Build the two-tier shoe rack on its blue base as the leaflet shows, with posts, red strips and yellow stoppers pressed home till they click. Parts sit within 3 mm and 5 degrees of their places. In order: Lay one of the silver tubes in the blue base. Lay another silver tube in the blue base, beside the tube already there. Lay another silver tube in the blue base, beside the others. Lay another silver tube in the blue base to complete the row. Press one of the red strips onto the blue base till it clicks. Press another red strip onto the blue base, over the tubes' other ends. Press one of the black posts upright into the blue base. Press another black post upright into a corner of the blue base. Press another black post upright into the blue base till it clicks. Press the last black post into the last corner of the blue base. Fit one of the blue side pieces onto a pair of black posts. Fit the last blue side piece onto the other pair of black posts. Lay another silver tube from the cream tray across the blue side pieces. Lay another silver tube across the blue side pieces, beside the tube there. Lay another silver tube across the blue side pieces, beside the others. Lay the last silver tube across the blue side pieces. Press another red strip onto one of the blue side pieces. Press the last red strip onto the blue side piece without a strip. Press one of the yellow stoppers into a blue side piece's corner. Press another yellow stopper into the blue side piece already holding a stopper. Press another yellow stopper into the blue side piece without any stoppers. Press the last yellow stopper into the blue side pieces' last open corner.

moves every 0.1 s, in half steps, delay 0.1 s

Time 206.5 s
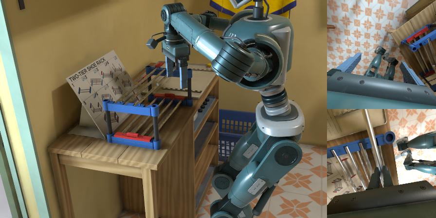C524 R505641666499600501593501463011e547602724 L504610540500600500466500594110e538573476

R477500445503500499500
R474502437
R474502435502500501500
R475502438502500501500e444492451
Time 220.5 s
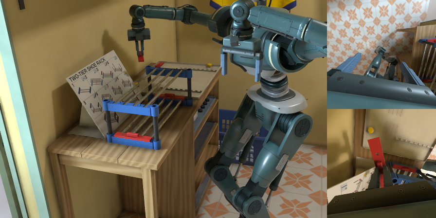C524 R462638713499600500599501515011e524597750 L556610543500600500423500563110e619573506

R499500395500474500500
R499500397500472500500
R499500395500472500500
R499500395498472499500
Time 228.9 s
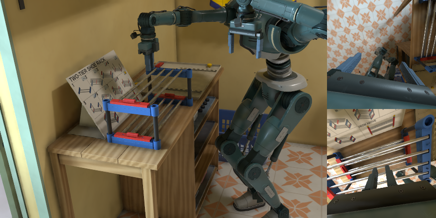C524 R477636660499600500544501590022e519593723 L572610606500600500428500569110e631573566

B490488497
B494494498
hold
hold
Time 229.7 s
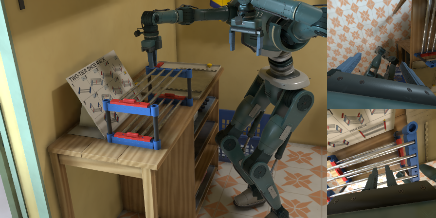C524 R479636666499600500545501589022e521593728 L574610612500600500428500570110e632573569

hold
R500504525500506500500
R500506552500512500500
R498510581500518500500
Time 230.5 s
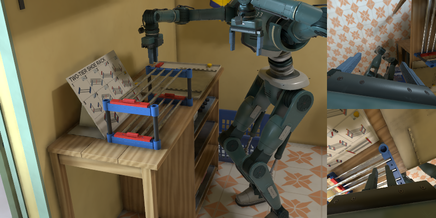C524 R479640695499600500564501577022e517598758 L574610612500600500428500570110e632573569

R500512607501526498500
R502512607501524498500
R501514609500524500500
R500514607500526500500
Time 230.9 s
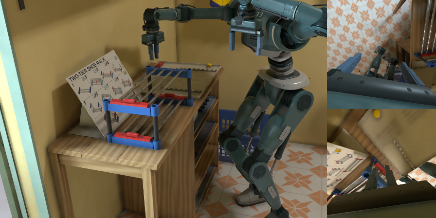C524 R479643719499600500578501563022e522601780 L574610612500600500428500570110e632573569

R498514606501526498500
R498512606501526498500e540500573
R500514607500524500500e543496570
R502512607500524500500
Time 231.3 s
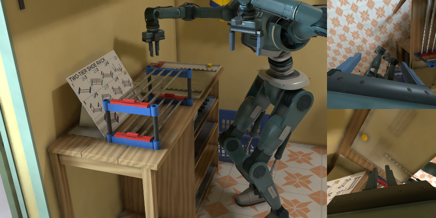C524 R479646743499600500589501546022e531601796 L574610612500600500428500570110e632573569

R502514607500526500500
R500514607500526500500
R499514609501526498500
R499512609502526501500
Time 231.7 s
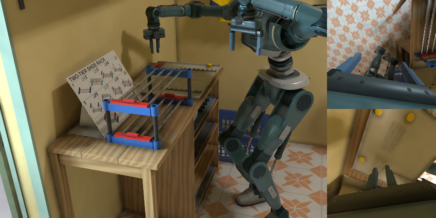C524 R479649767499600500596501527022e541602809 L574610612500600500428500570110e632573569

R500512607502524501500
R500512607500524500500
R500514607500526500500
R500516607500526500500
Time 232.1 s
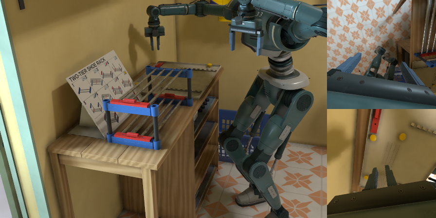C524 R479652791499600500600501508022e550601816 L574610612500600500428500570110e632573569

R501520605500524500500
R499528604500526500500
R499536602502526501500
R499548596502526501500
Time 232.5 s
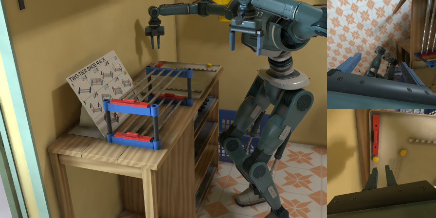C524 R479658814499600500599501488022e554602818 L574610612500600500428500570110e632573569

R500560586500524500500
R500574567500524500500
R500584548502524501500e483516488
R500572527502518501500
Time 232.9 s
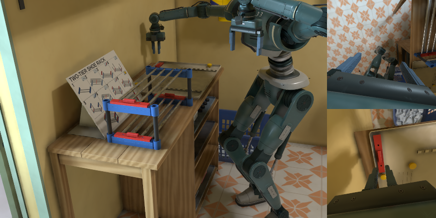C524 R479674830500600500595500470022e552605817 L574610612500600500428500570110e632573569

R499548510500512500500
R501526503500506500500
hold
R500500500
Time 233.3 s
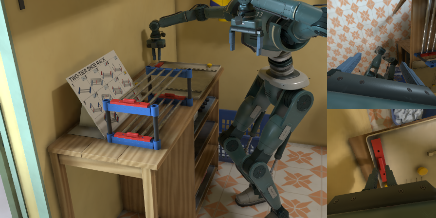C524 R479680831499600500594501465022e550607815 L574610612500600500428500570110e632573569

hold
R500502500
R500514500
R499528497
R499534497
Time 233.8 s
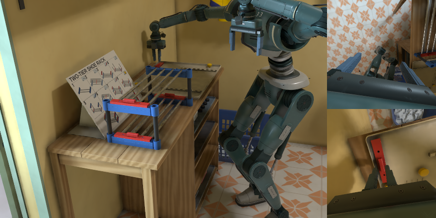C524 R479684831499600500594501465022e550608815 L574610612500600500428500570110e632573569

R500532500
R500528500
R500522500
R500512500
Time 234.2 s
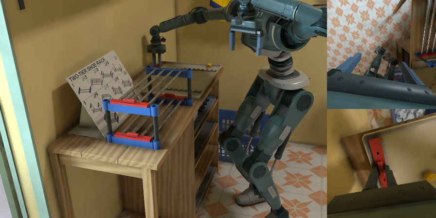C524 R479690831499600500594501465022e548611813 L574610612500600500428500570110e632573569

R500504500
hold
R500500500500500500478
hold
hold
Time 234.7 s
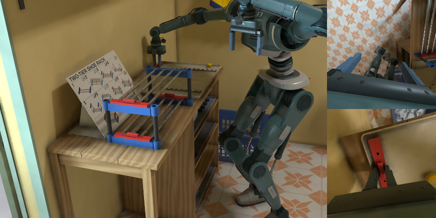C524 R479690831499600500594501465012e548611813 L574610612500600500428500570110e632573569

hold
hold
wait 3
R500480500
R502460492
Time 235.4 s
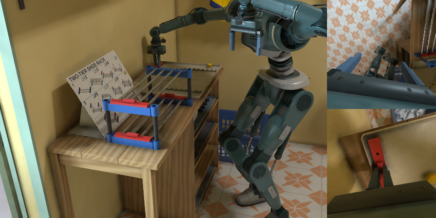C524 R479690831500600500594500465011e548611813 L574610612500600500428500570110e632573569

R507452464
R510452434500498500500
R512456416500486500500
R514460408500472500500
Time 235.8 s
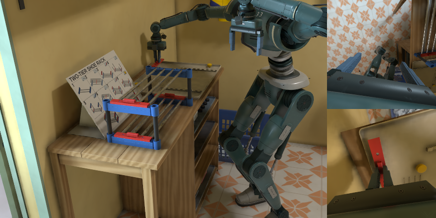C524 R481680821499600501594501467011e554605818 L574610612500600500428500570110e632573569

R515462404501466498500
R514464402498464499500
R516466402498464499500
R516466402499464497500
